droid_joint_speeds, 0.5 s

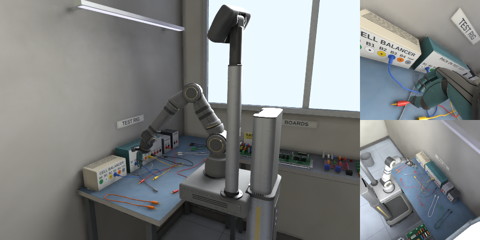R joints -7 22 13 120 -68 31 114, 486 87 100, 2 11 -99, 81 -58 -5, 19, tips 13 24 104, 18 56 106, 3 55 106. Torso joints 577. Base. Camera -328 995 625, 50 -84 -22, -86 -51 -2

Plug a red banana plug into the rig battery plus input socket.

[0.50, 0.03, 0.09, 0.16, -1.47, -0.69, 0.39, 0.76, 0.000, 0.000, 0.000, 0.000, 0.000, 0.000, 0.000, 0.000, 0.000, 0.001, 0.000, 0.000, 0.000]
